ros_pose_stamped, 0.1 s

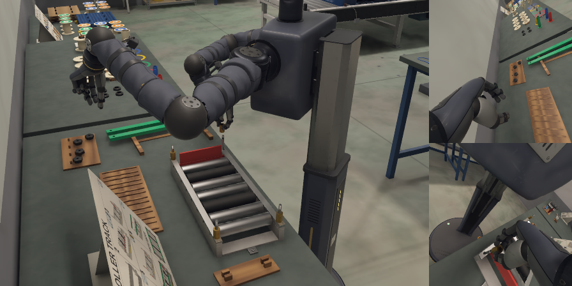R 235 91 152, 0 -1 -100, -99 14 0, 10, tips 15 33 124, 24 56 125, 6 59 125, -10 43 56, -22 42 51. L 422 462 337, 0 0 -100, -97 26 0, 27, tips 15 -26 125, 24 -68 126, 6 -68 125, -10 -40 66, -21 -39 60. Base. Camera -477 1235 830, 48 -73 -49, -84 -54 -2
right_pose: {position: {x: 0.2350, y: 0.0910, z: 0.1525}, orientation: {x: 0.656, y: -0.755, z: 0.004, w: 0.002}}
right_gripper: {position: 0.0103}
right_thumb: {thumb_x: 0.0148, thumb_y: 0.0325, thumb_z: 0.1242}
right_index: {index_x: 0.0240, index_y: 0.0564, index_z: 0.1251}
right_middle: {middle_x: 0.0056, middle_y: 0.0592, middle_z: 0.1255}
right_ring: {ring_x: -0.0102, ring_y: 0.0427, ring_z: 0.0564}
right_little: {little_x: -0.0222, little_y: 0.0420, little_z: 0.0510}
left_pose: {position: {x: 0.4216, y: 0.4616, z: 0.3366}, orientation: {x: -0.609, y: 0.793, z: 0.000, w: 0.001}}
left_gripper: {position: 0.0272}
left_thumb: {thumb_x: 0.0149, thumb_y: -0.0255, thumb_z: 0.1248}
left_index: {index_x: 0.0236, index_y: -0.0676, index_z: 0.1257}
left_middle: {middle_x: 0.0062, middle_y: -0.0679, middle_z: 0.1254}
left_ring: {ring_x: -0.0102, ring_y: -0.0399, ring_z: 0.0660}
left_little: {little_x: -0.0212, little_y: -0.0394, little_z: 0.0595}
base: {forward: 0.0000, left: 0.0000, turn_left: 0.000}

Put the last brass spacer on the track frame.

right_pose: {position: {x: 0.2332, y: 0.0922, z: 0.1474}, orientation: {x: 0.656, y: -0.755, z: -0.005, w: -0.003}}
right_gripper: {position: 0.0000}
right_thumb: {thumb_x: 0.0158, thumb_y: 0.0410, thumb_z: 0.1220}
right_index: {index_x: 0.0229, index_y: 0.0516, index_z: 0.1234}
right_middle: {middle_x: 0.0056, middle_y: 0.0554, middle_z: 0.1240}
right_ring: {ring_x: -0.0103, ring_y: 0.0428, ring_z: 0.0563}
right_little: {little_x: -0.0219, little_y: 0.0420, little_z: 0.0508}
left_pose: {position: {x: 0.4217, y: 0.4615, z: 0.3366}, orientation: {x: -0.610, y: 0.793, z: 0.000, w: 0.001}}
left_gripper: {position: 0.0273}
left_thumb: {thumb_x: 0.0150, thumb_y: -0.0254, thumb_z: 0.1248}
left_ring: {ring_x: -0.0102, ring_y: -0.0398, ring_z: 0.0659}
left_little: {little_x: -0.0209, little_y: -0.0395, little_z: 0.0596}
